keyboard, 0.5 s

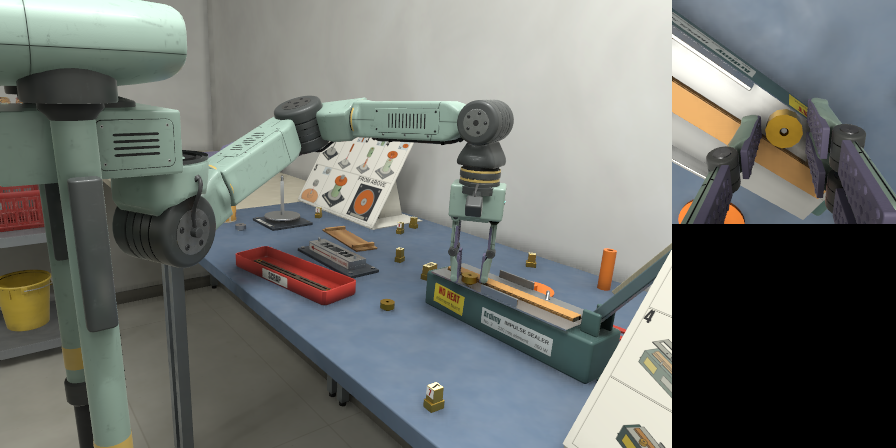R 234 299 813, 0 100 0, -94 0 34, 33. Base. Camera 1246, 1 27 96, 100 -2 0

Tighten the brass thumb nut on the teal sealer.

> r1 q63
